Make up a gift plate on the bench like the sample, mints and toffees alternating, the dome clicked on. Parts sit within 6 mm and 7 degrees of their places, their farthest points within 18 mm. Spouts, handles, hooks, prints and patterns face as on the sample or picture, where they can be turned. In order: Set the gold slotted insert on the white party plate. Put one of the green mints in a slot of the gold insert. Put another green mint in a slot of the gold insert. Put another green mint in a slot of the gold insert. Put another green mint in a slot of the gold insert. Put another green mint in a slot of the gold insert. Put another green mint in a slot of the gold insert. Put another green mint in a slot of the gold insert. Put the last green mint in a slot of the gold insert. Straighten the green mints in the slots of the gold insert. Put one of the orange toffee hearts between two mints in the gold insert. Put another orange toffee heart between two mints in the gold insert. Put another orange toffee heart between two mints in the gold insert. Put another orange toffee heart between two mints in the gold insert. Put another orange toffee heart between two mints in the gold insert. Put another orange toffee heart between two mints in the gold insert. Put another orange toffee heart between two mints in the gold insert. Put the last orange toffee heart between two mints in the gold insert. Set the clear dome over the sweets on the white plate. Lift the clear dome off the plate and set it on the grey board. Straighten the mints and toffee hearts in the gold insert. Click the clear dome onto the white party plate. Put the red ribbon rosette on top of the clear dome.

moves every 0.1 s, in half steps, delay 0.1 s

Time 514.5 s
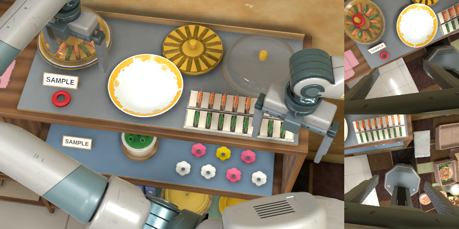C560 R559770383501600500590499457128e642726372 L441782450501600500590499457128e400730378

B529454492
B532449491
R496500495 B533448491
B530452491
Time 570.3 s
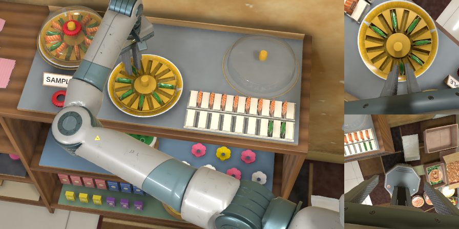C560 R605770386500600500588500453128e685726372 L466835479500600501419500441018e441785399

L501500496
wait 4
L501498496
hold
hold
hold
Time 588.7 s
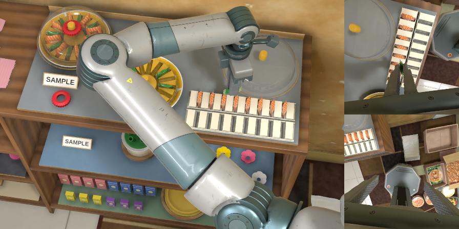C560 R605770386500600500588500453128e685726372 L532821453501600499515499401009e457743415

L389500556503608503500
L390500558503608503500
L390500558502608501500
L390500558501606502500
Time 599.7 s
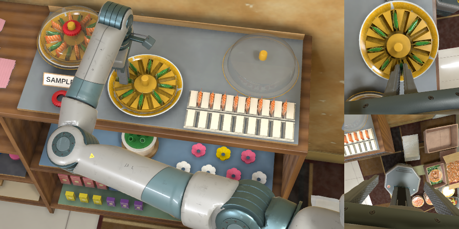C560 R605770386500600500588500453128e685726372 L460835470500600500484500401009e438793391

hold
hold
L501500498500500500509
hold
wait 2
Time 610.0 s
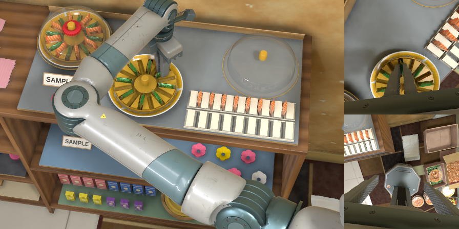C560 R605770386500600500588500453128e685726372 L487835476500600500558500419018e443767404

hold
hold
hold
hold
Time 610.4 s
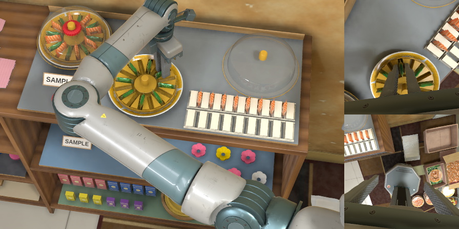C560 R605770386500600500588500453128e685726372 L487835476500600500558500419018e443767404

L499474498
L499450496
L489442489
L473454476
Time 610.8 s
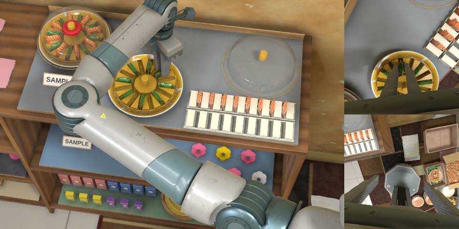C560 R605770386500600500588500453128e685726372 L487830476500600500558500419018e443767403

L442472456e475582461
L416482436500498500500e472616445
L397494423e473624435
L392502420e476604428
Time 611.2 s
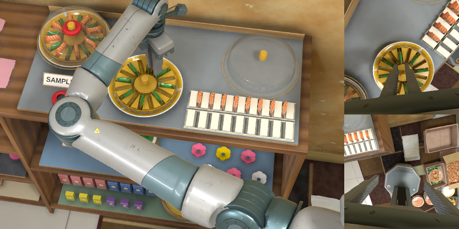C560 R605770386500600500588500453128e685726372 L478825469501600500558500419018e439785395

L410508432499498502500e481566441
L436510449e482528451
L465506470
L484504486
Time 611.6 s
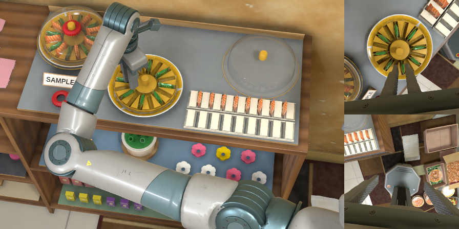C560 R604770386500600500588500453128e685726372 L464826459501600500559500419018e436794386

hold
hold
hold
hold
L501528498e496494495
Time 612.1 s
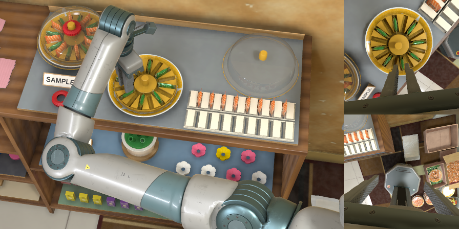C560 R605770386500600500588500453128e685726372 L462826458500600500559500419018e436794385

L502554499e489484482
L499558498e488484480
L499540498e492486488
L501518498e497492497
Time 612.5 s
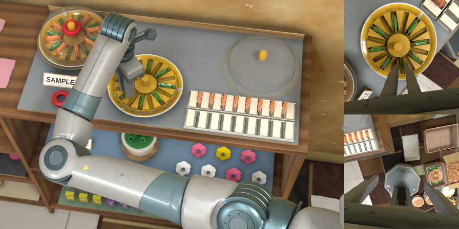C560 R604770386500600500588500453128e685726372 L462834458500600500559500419018e434792382

L501508498e498492499
hold
L501500498502500499497
hold
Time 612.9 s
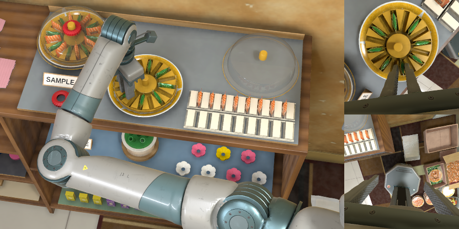C560 R605770386500600500588500453128e685726372 L462835458500600500559500419016e434792382

L501500498500500500497
L499500498500500500497
L499500498500500500497
L501500498500500500497
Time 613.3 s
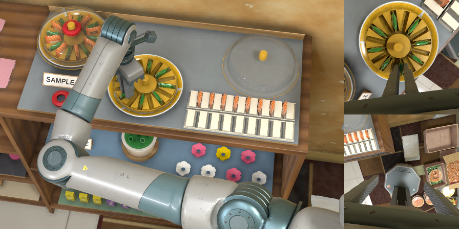C560 R605770386500600500588500453128e685726372 L462835458500600500559500419010e434792382

hold
L501500498500500500497
hold
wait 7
L501500498500500500509
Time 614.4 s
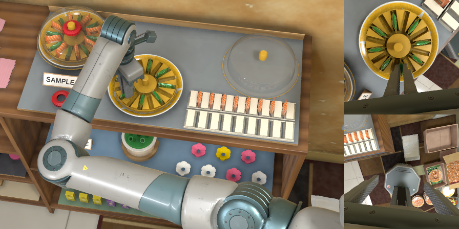C560 R605770386500600500588500453128e685726372 L462835458500600500559500419009e434792382

hold
hold
hold
hold
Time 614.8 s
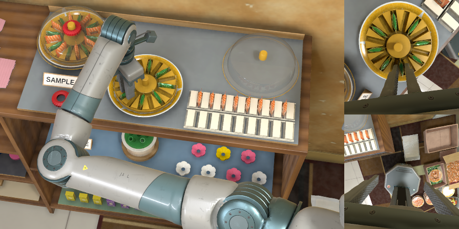C560 R605770386500600500588500453128e685726372 L462835458500600500559500419018e434792382

L501474496
L501450496500498500500
L507442494501490502500
L512454490501474502500
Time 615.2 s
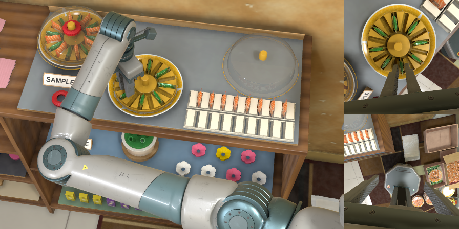C560 R604770386500600500588500453128e685726372 L463830458500600500560500420018e434791382

L522470483500448500500
L533482478500424500500
L542492472500408500500
L544500471500404500500e501498502
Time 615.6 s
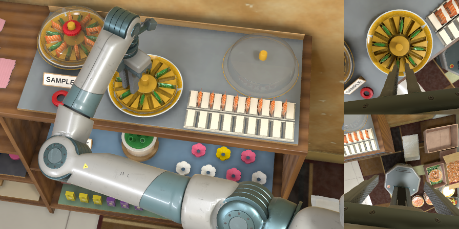C560 R605770386500600500588500453128e685726372 L467825455500600500585500447018e434791384

L537506475500420500500e500500500
L526508482499442498500e500498500
L513508488499468498500e501496502
hold
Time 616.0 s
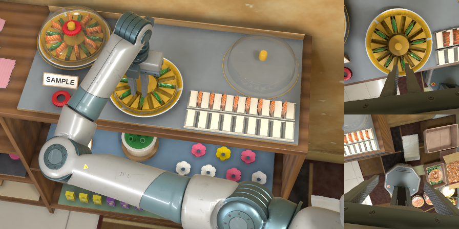C560 R605770386500600500588500453128e685726372 L472826452500600500598500483018e434791383

hold
L501500498
L501500498
hold
L501516498
L499544498
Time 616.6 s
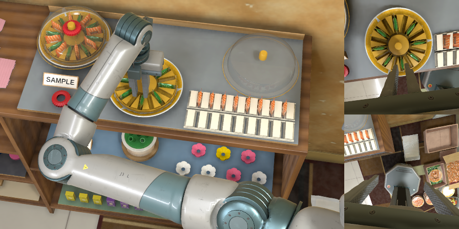C560 R605770386500600500588500453128e685726372 L472826452500600500599500484018e434791383

L499556498
L499548498
L499528498
hold
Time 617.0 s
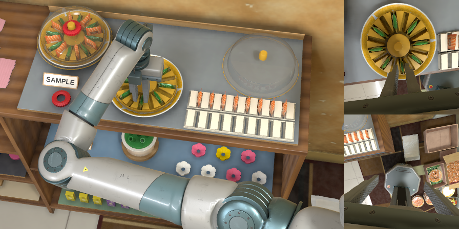C560 R604770386500600500588500453128e685726372 L472834452500600500599500484018e434794381

hold
hold
L501500498502500499497
hold
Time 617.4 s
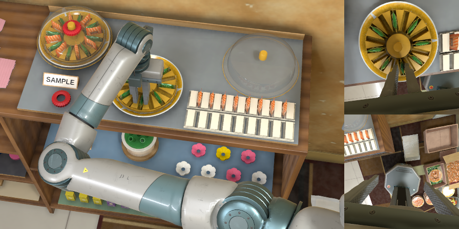C560 R605770386500600500588500453128e685726372 L472835452500600500599500484018e434794381

L501500498500500500497
hold
L499500498501500502497
hold
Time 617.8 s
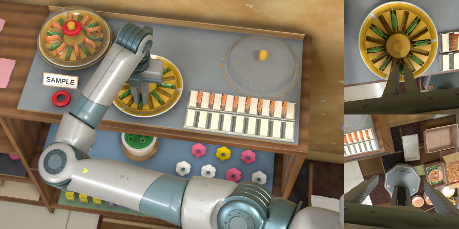C560 R605770386500600500588500453128e685726372 L472835452500600500599500484010e434794381

L499500498500500500497
hold
L501500498
hold
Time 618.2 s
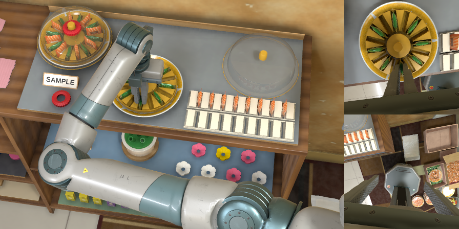C560 R605770386500600500588500453128e685726372 L472835452500600500599500484009e434794381

hold
hold
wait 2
L501500498500500500509
hold
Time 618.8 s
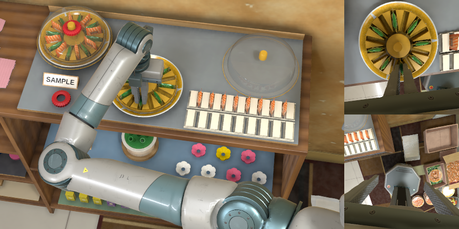C560 R605770386500600500588500453128e685726372 L472835452500600500599500484018e434794381

hold
hold
hold
hold
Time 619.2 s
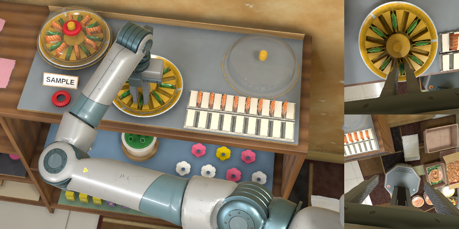C560 R605770386500600500588500453128e685726372 L472835452500600500599500484018e434794381

hold
L501474498
L503452497502498501500
L512446499502488501500
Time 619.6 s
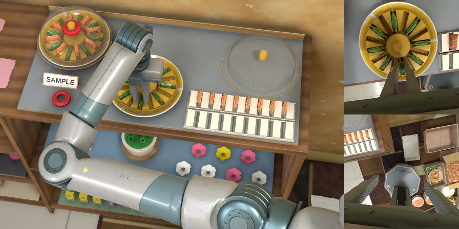C560 R604770386500600500588500453128e685726372 L472833452500600500599500484018e434794381

L525460501500472500535
L551474504500442500500
L577480508500414500500
L596486510500396500500
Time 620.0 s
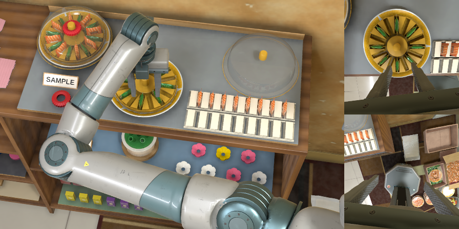C560 R604770386500600500588500453128e685726372 L479826453500600500599500511053e435788387

L603492511499388498500
L605498510501384498500
L605502510501382498500
L605510510501382498500
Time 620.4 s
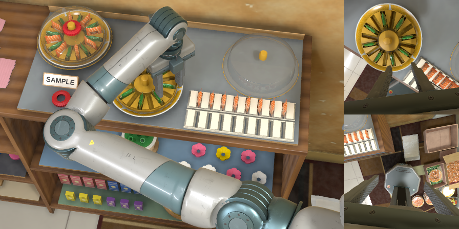C560 R605770386500600500588500453128e685726372 L496825456499600500572501569053e439777396

L603520511501386498500
L585526507501404498500
L564530505501430498500e530458541
L538536502501458498500e517484522
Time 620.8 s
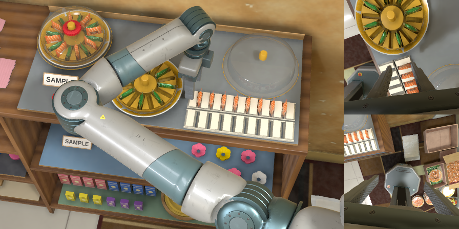C560 R605770386500600500588500453128e685726372 L511828458499600500523500597053e444766405

L518544499
L506544498
L501540498
L499532498
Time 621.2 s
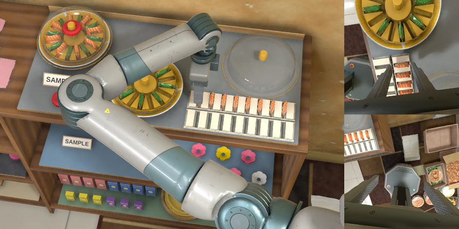C560 R604770386500600500588500453128e685726372 L513835458500600500514500599053e445766407

L501524498
L501516498
hold
hold
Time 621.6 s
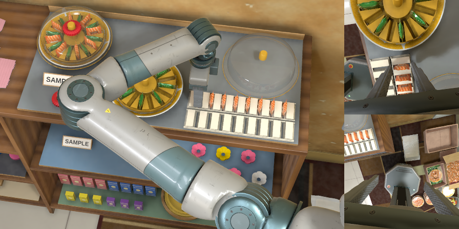C560 R605770386500600500588500453128e685726372 L513838458500600500514500599053e445767407

hold
L499500498500500500497
hold
L499500498500500500497
hold
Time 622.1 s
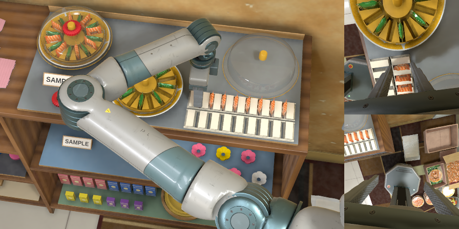C560 R605770386500600500588500453128e685726372 L513838458500600500515500599050e445767407

L501500498500500500497
hold
L501500498500500500497
hold
L501498498
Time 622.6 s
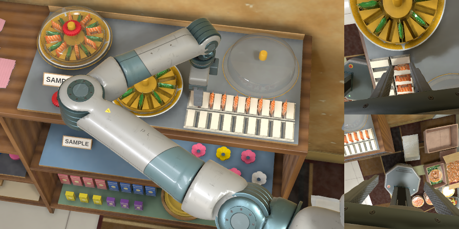C560 R605770386500600500588500453128e685726372 L513838458500600500515500599044e445767407

L501482498
L501458498
L501434498
L499422496
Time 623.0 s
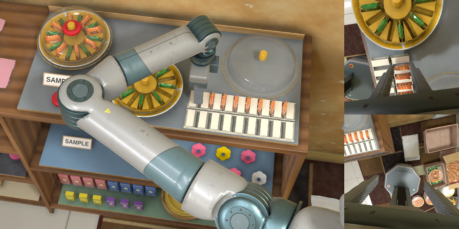C560 R605770386500600500588500453128e685726372 L513833458500600500515500599044e445766407

L486426496500504500500
L469438494500508500500
L431450492501516502500
L395458490501526502500
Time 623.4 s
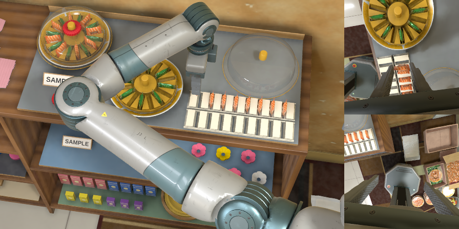C560 R605770386500600500588500453128e685726372 L509822458500600501519499598044e443767404

L366470488500532500500
L349486486498538501500
L351500486499536502500
L361508487499534502500e478562444
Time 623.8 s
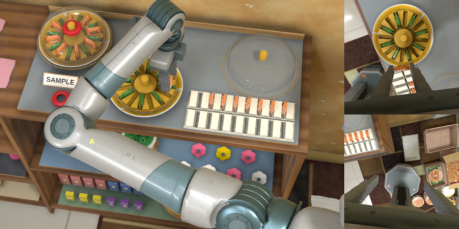C560 R604770386500600500588500453128e685726372 L485818456501600500537499593044e437783393

L380512488499530504500e480532450
L406514491499524504500e482512459
L436514493501516504500e488506470
L465510495
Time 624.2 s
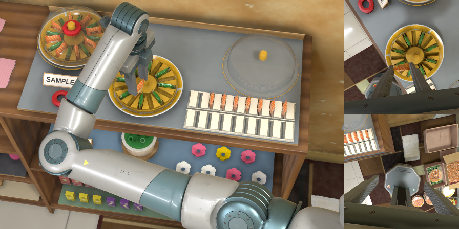C560 R605770386500600500588500453128e685726372 L469820454501600500551500586044e434789385

hold
hold
hold
L501526498
